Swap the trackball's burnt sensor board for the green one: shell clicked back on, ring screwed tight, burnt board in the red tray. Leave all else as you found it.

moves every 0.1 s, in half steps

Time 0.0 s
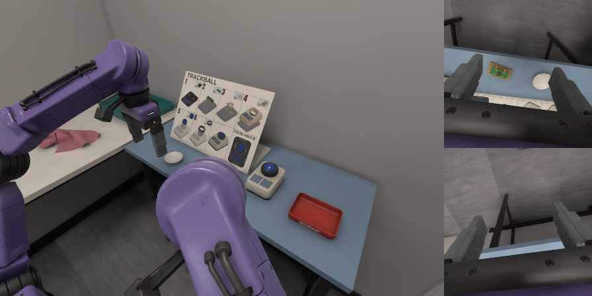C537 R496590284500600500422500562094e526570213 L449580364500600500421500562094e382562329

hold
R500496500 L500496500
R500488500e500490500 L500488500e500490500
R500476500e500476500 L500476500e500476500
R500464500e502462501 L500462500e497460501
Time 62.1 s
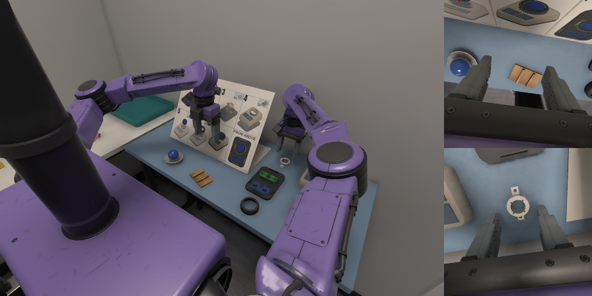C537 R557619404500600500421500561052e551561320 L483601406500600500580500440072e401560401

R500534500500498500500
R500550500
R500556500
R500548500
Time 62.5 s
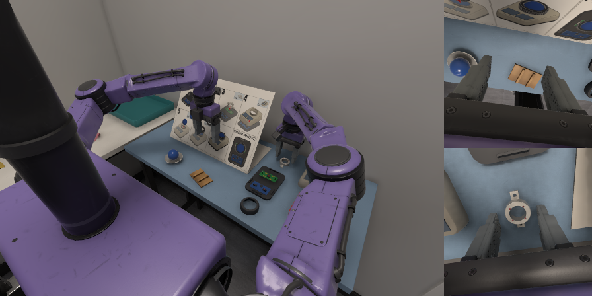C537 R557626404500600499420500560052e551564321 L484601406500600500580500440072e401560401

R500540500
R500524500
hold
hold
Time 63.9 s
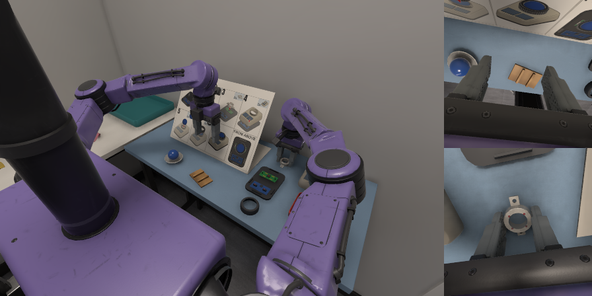C537 R557630404500600500420500560037e552566321 L483601406500600500580500440072e401560401

hold
hold
hold
R500492500
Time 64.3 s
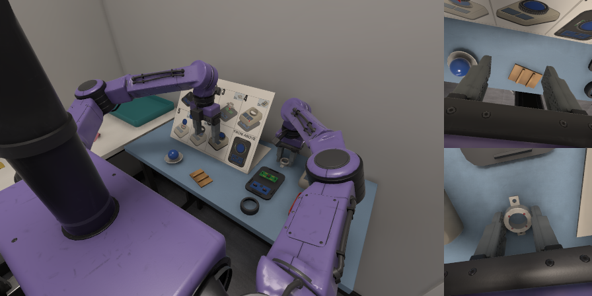C537 R557630404500600500420500560037e552566321 L484601406500600500580500440072e401560401

R499482497500496500500e504494495
R499462487500476500500e519482482
R500448470500452500500e538474466
R498444449500424500500e557470448
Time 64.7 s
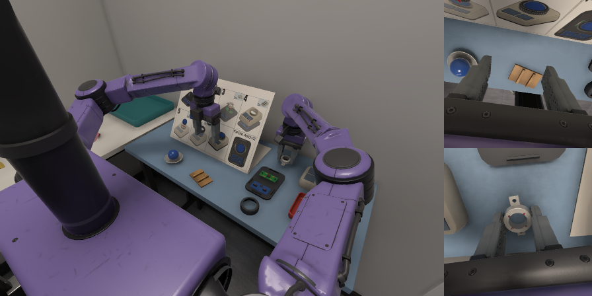C537 R557626403500600500415500552037e554563319 L483601406500600500580500440072e401560401

R493450434500406500500e566476437
R483462428500394500500e564480432
R474472428498390499500e555492437
R461482433498388499500e545498445
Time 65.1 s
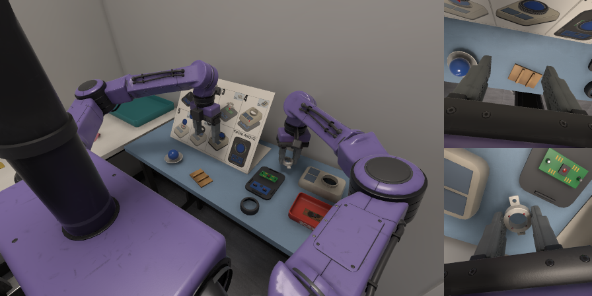C537 R555619392500600501400500502037e564560308 L484601406500600500580500440072e401560401

R449488441498388499500e535508458
R436496451497388501500e524516475
R427504462497392501500
R427514473498406499500
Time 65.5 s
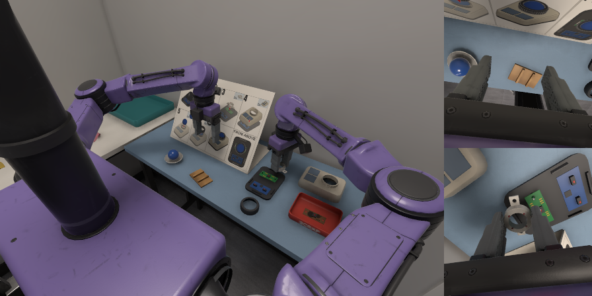C537 R545618384500600500420500440037e569562303 L484601406500600500580500440072e401560401

R434522483500424500500
R455524489500452500500
R476522494
hold
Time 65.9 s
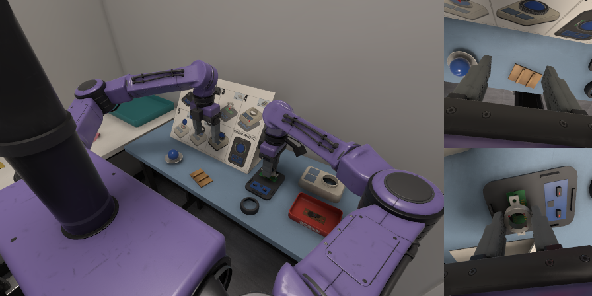C537 R538622382500600500439500421037e569564304 L483601406500600500580500440072e401560401

R498508499
hold
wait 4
R498502499
R498506499
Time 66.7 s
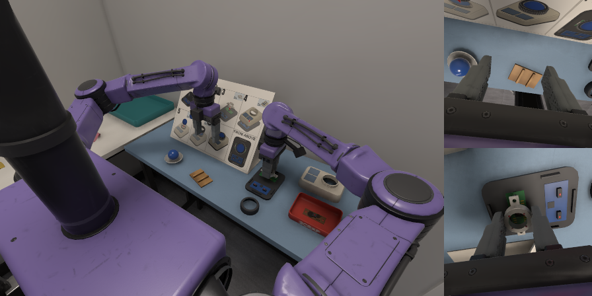C537 R538622382500600500439500420037e569564304 L484601406500600500580500440072e401560401

R498510499
R500512500e502516501
R500512500e502516501
R500512500e500512500
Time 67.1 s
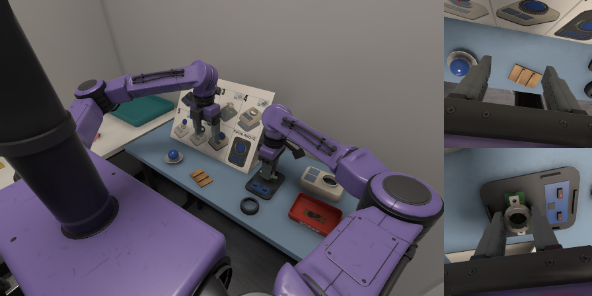C537 R538624382500600500439500420037e569566304 L484601406500600500580500440072e401559401

R500514500
hold
hold
hold
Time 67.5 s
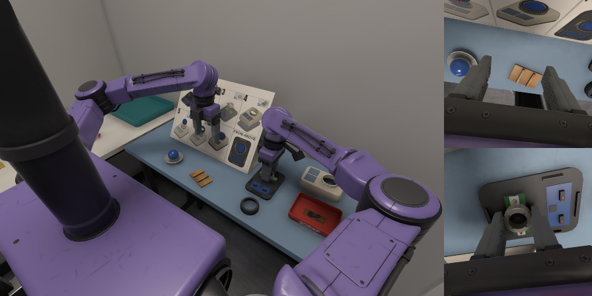C537 R538626382500600500439500420037e569567304 L484601406500600500580500440072e401560401

hold
R500500500500500500511
hold
hold
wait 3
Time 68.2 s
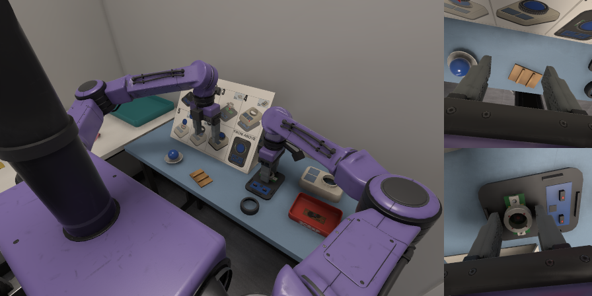C537 R538626382500600500439500420048e569567304 L484601406500600500580500440072e401560401

R500484500
R504466500
R521442496
R543428490500500500507e511470479
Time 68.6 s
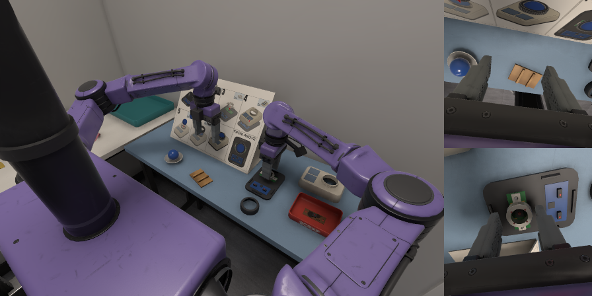C537 R539620382500600500439500420048e569565303 L483601406500600500580500440072e401560401

R574430484e520474463
R601440478500498500514e525482456
R619456475e527492453
R627466474e525500456
